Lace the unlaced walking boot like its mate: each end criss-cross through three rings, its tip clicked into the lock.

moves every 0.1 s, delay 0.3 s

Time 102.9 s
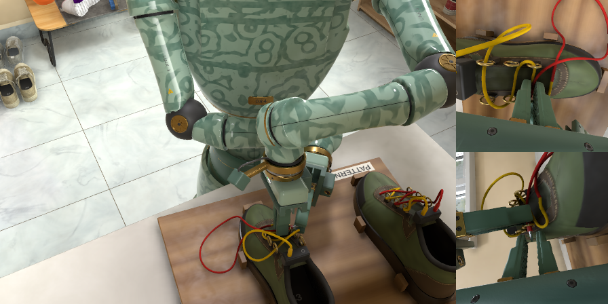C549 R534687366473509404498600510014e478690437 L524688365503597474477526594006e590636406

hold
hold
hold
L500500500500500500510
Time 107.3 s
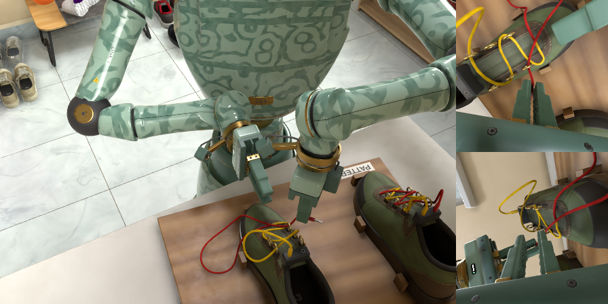C549 R517682377536507407499600507017e429679429 L534682368495599485545516588006e602629408

R500500480502472498500e484477502 L498496501505532496500
R500502481502477499510e494499506 L498497501505531495500
R497505482501487501500e501513507 L497497500503531494500
R496506484 L496497500501531493500
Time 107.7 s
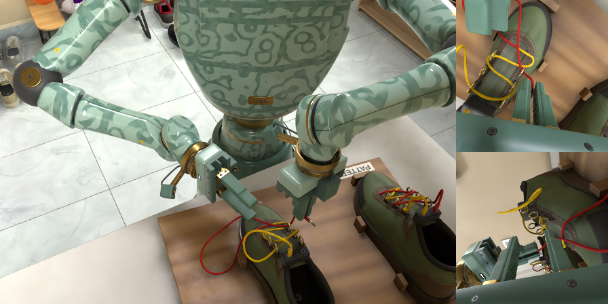C549 R513681369571506430500600508036e408658430 L533680368496600495581506558006e599625407

R498503490 L495497500500531493500
R499501496 L494498499499532492500
L494500499499532492500
L494500498500532492500
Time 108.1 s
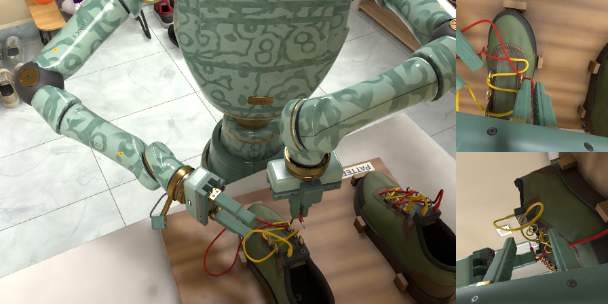C549 R512683361581507442498600509046e408661432 L531679368504600499599496514006e592620406

L493502497500531493500
L493503496500529494500
L493506495500525495500
L494507495500520496500
